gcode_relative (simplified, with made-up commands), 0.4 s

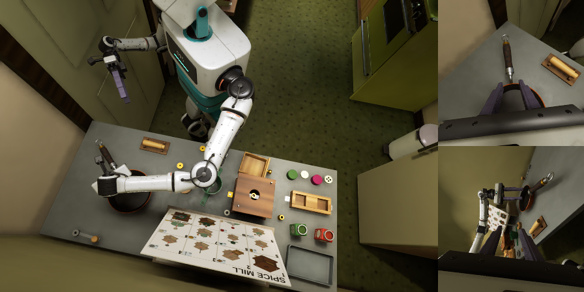R 387 -102 1022, 22 95 -23, -5 -22 -97, 50. L 584 133 918, 2 -49 -87, -100 -4 0, 44. Base. Camera 408 559 1866, -25 -28 -93, -82 57 5

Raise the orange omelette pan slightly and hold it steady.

T2 G91 G1 X0.1 Y-11.1 Z-17.7
